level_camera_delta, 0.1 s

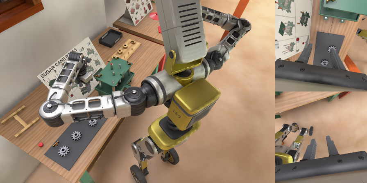R 307 668 929, 0 100 0, 50 0 86, 30. L -257 776 623, 0 100 0, 85 0 -53, 50. Base. Camera 975, 4 79 61, 100 -5 0

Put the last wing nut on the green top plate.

L484515471500482500500 B500500500
